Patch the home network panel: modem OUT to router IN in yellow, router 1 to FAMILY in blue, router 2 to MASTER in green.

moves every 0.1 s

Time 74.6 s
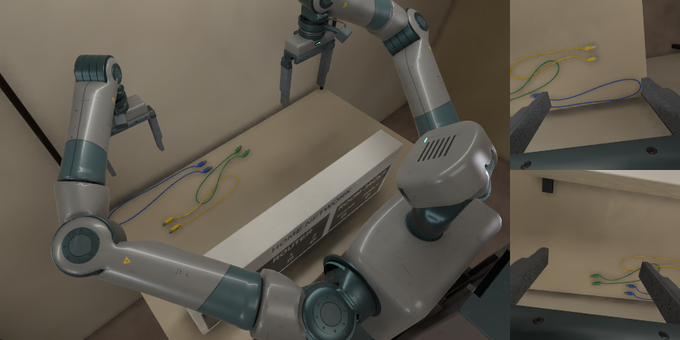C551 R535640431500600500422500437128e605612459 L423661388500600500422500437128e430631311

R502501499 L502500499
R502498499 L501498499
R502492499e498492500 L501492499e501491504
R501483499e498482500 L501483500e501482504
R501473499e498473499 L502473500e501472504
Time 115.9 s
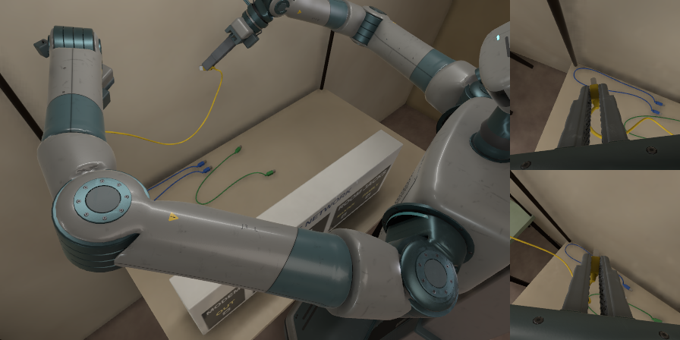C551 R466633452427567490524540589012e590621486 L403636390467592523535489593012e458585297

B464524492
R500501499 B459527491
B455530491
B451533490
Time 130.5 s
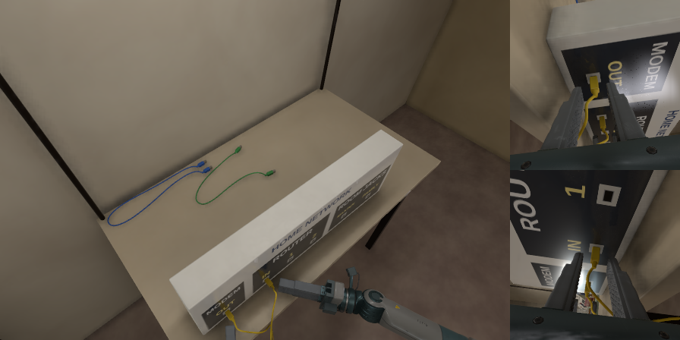C551 R520736330402501522501600501035e653715269 L485736301489500599501400500034e537710167

R538489490506493497500 L524484479501505508500
R543484492509490495500 L531476484501507511500
R546479497511486493500 L536467494501510515500
R546477502513484491503 L539462502501512518500
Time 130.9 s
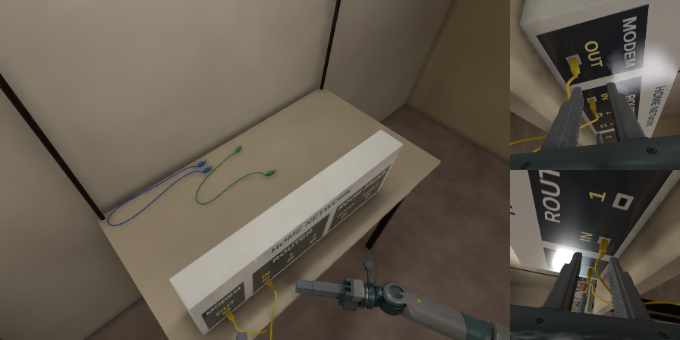C551 R531732329401504514505599509037e671715278 L493730296495499600511401500034e537711157

R546475505514482490500 L540458509502513519500
R546474507515482490500 L541457511502514520500
R547474508516481489500 L541456512502514520500
R548473508516481489503 L541456511502514520500
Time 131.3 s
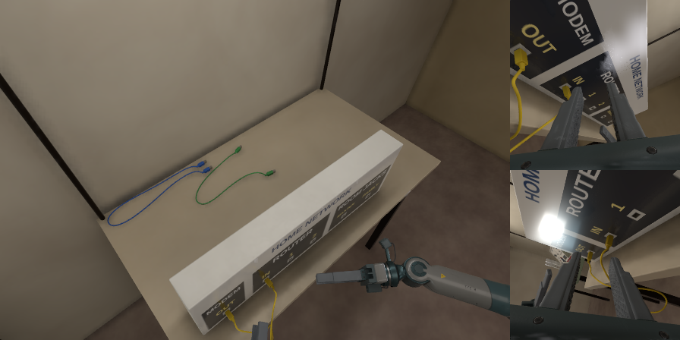C551 R547723331401515495513595528043e688703297 L506715300511499599533406495034e530706154

R548473509516481489500 L541456511501514520500
R548473509515481489500 L541457511501514520500
R548473510515481489500 L540457511501514520500
R548473510516481489503 L540458510501514520500
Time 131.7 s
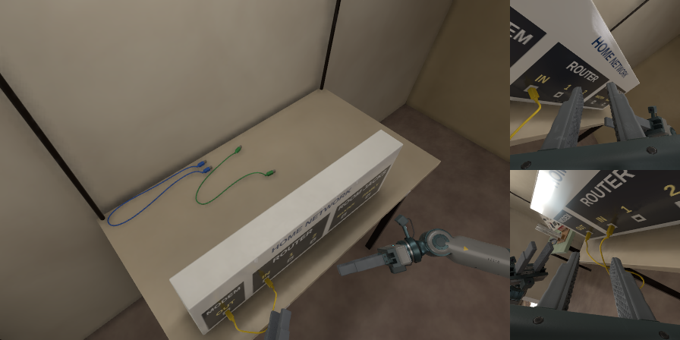C551 R562715334406529480517587546046e700689310 L519702304525502597552415488034e520698155

R548473510516482489500 L539458510501514520500
R547473511516483489500 L539459510501514520500
R546474512515487488500 L537462509501514520500
R544474512514492488500 L534465508501513519500
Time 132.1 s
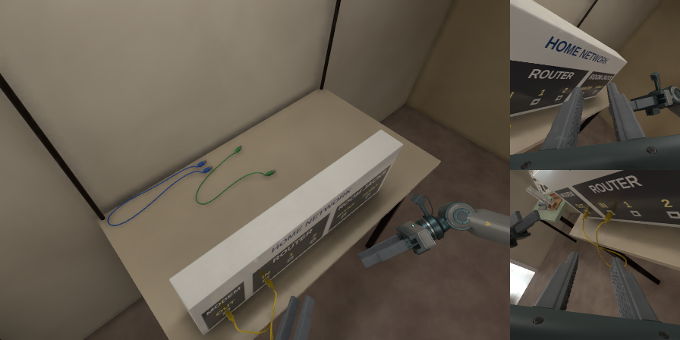C551 R576707338415544472518576563046e709675318 L531689308538507592566428479034e510687159

R542475513513499488500 L530470507500512519500
R539475514513506488500 L525474506500512518500
R537477515512512489500e536459505 L521478505499511518500
R535476516512517489500e536460502 L519481504499511518500
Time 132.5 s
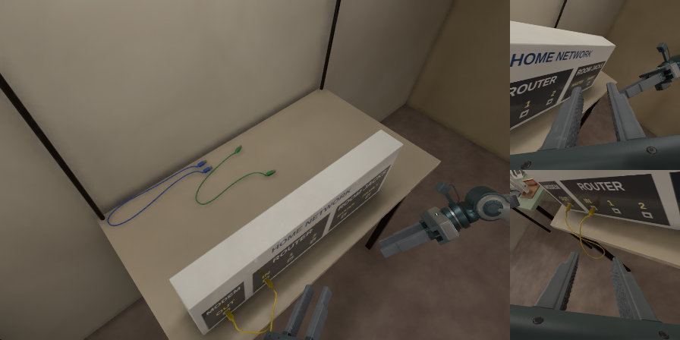C551 R588699343420558484531563571046e720661321 L539681310547516587576442470034e502675166

R534477516512519490500 L518482504499510518500
R534475516513520490500 L517483504499510518500
R534475516513520490500 L517483504498510518500
R535475516512520490500 L517483504498510517500
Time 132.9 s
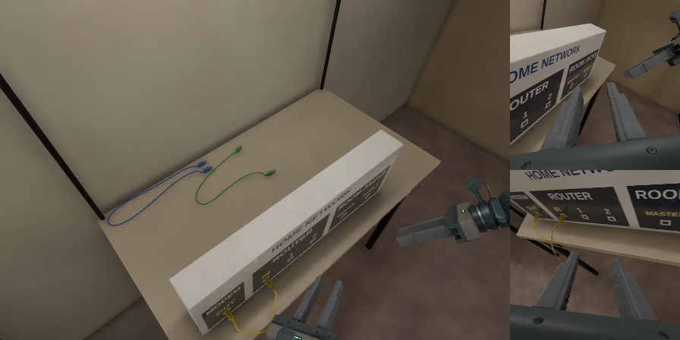C551 R599692348426567509552549570046e730650321 L544675312552527581582457462034e498665172

R535474516512521490500 L516483504498510517500
R536474516512521490500 L516483504499510517500
R536474516513521490500 L516483504499510518500
R537473517513521490500 L516483504499511518500
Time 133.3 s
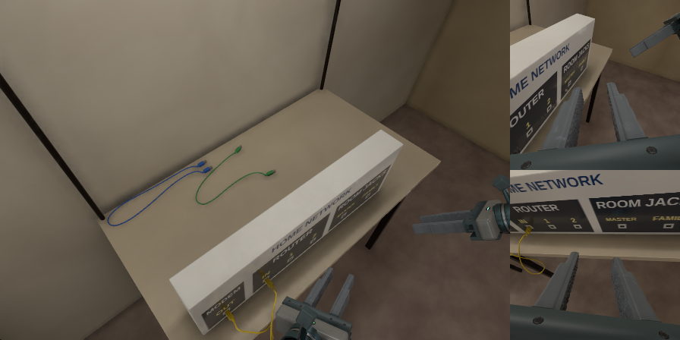C551 R609685353437571530569535563046e735643320 L548671314554536576584470455034e496655179

R537473517513521490500 L516483504498510518500
R538473516513521490500 L515484504498510518500
R538473515512521489500 L515483504498510517500
R538473514512521489500 L515484503499510517500
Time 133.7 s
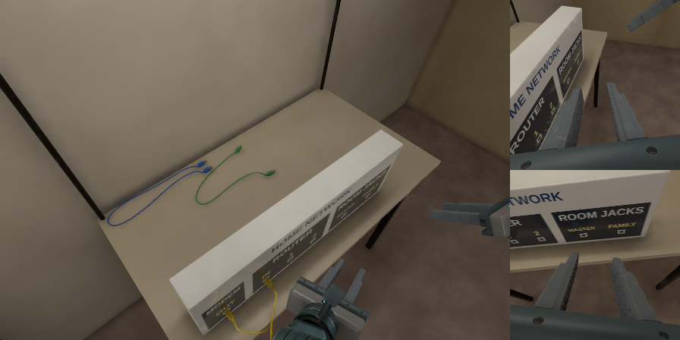C551 R622676359456571554586518547046e736641320 L554665316554550568582487445034e495645187

R535475512511519490500 L514485503499509516500
R531478510510517491500 L512487502499508514500
R524483508508513493500 L509489502499506511500
R517488505506510495500 L507492501499505508500
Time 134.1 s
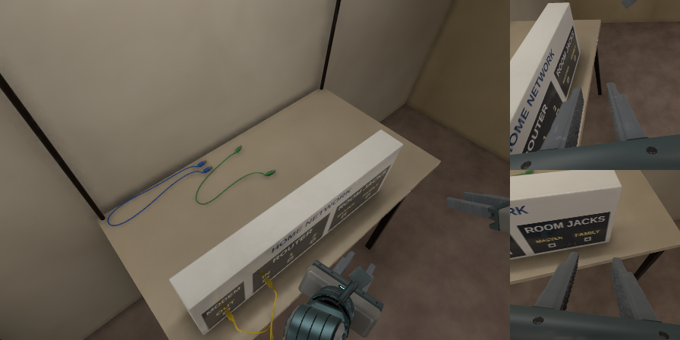C551 R631669363472568568594506533046e733641322 L558661317551558563579498438034e496637194

R510493502
R505497500502503498500
hold
hold
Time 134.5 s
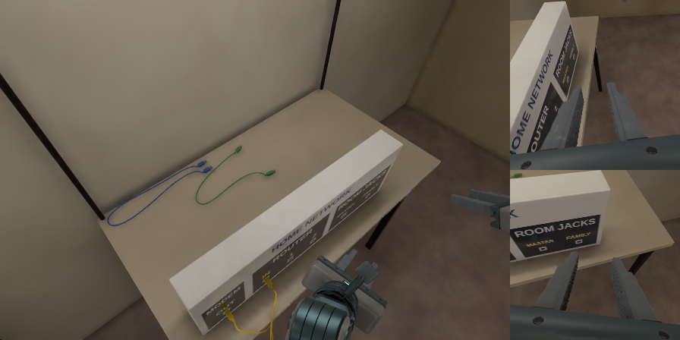C551 R633668363477567570596503529046e731641323 L558660317551560562577500437034e497635196

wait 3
R499500498 L500500498
L499500497
hold
hold
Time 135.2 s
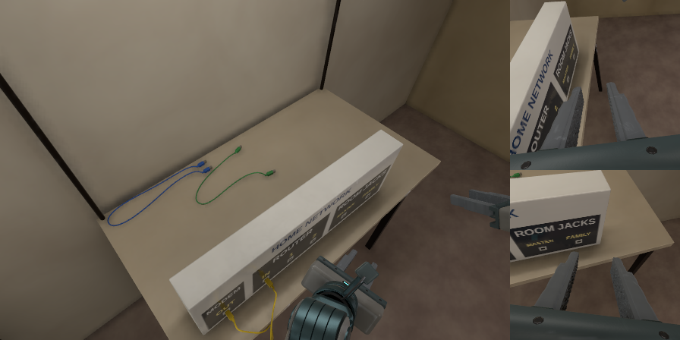C551 R633668363477567570596503529046e731641323 L558660317551560562577500437034e497635196

hold
R500500498
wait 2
Le499493500
Le497479500
Re498498502 Le497466499
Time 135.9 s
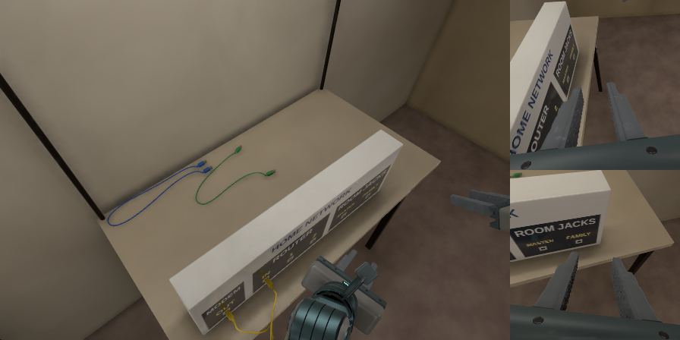C551 R633668363477567570596503529046e731641323 L558660317551560562577500437034e496633195

Le496459499
R500500498 L500500498e497456501
Re498500501 Le500456501
Le502456503
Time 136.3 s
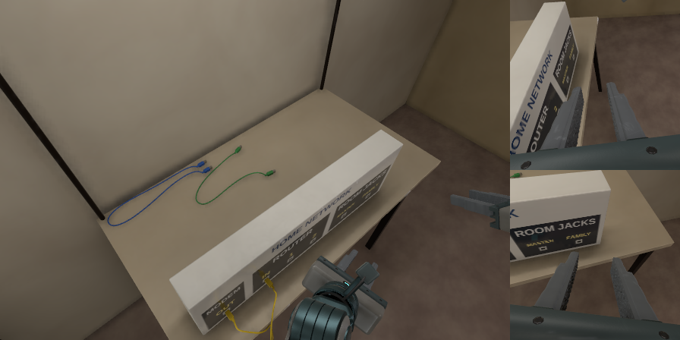C551 R633668363477567570596503529046e731640323 L558660317551560562577500436034e495620195

Le503458502
Le505461504
Le506466505
hold
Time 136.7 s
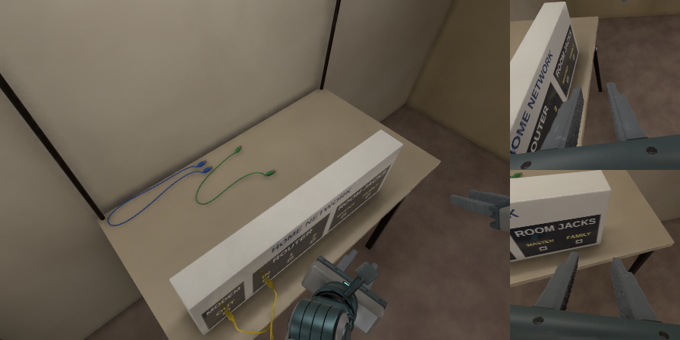C551 R632668363477567570596503529046e731641323 L558660317551560562577500437034e496607195

hold
hold
hold
hold
hold
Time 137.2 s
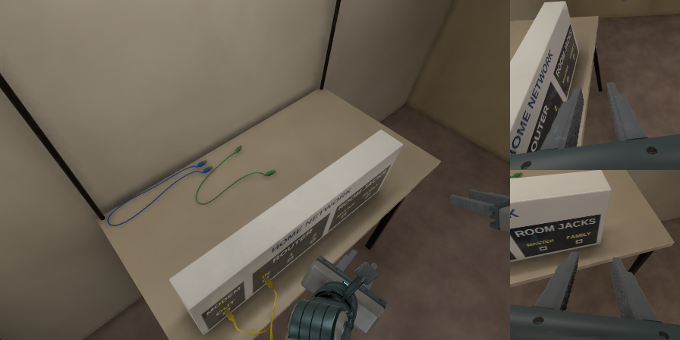C551 R632668363477567570596503529046e731641323 L558660317551560562577500437034e497604196

Re500492502
Re500483503
Re500477504
Re501478503
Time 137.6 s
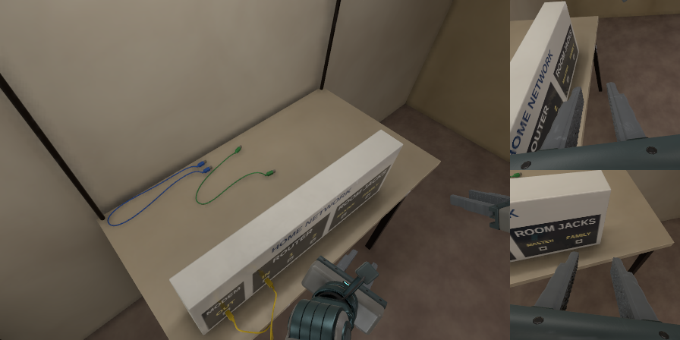C551 R632668363477567570596503529046e731637323 L558660317551560562577500437034e497604196

Re500477503
Re502479502
Re501481502
Re500481502
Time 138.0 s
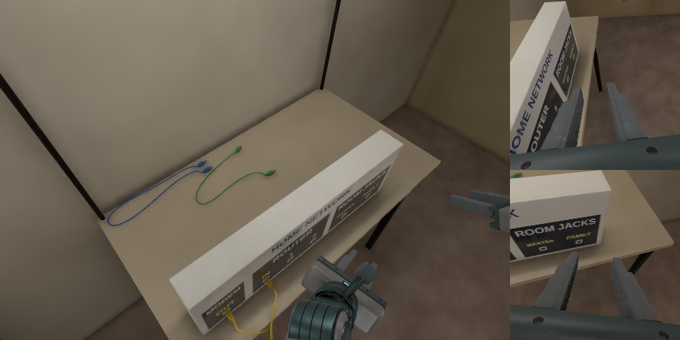C551 R632668363477567571596503529046e732630324 L558660317551560562577500437034e497604196

Re500482502
Re500482502
Re499482502
Re498481502 Le500502500
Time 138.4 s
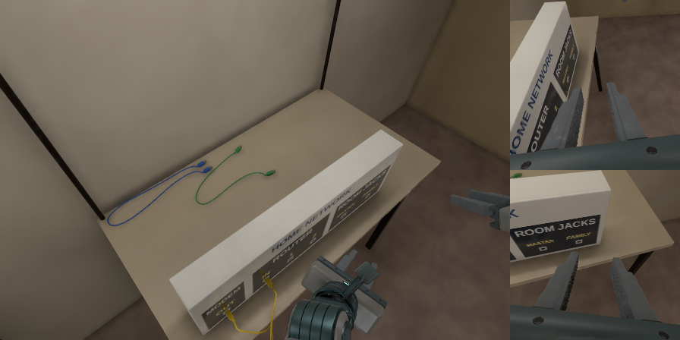C551 R632668363477567570596503529046e733625324 L558660317551560562577500437034e497604196

Re497481503
Re498482502
Re497482501 Le501500502
Re497482501
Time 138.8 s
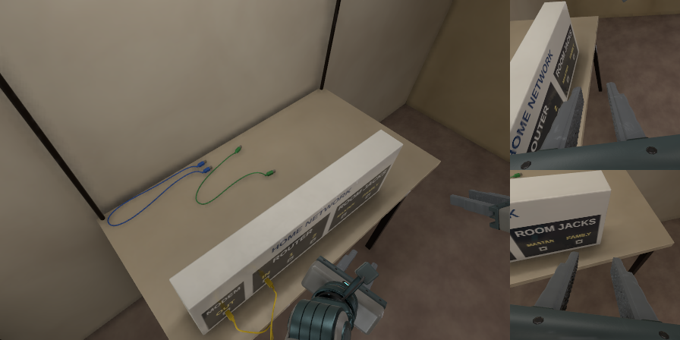C551 R632668363477567570596503529046e733619325 L558660317551560562577500437034e497604196

Re496482501
Re496481501
Re496480501
Re495480501
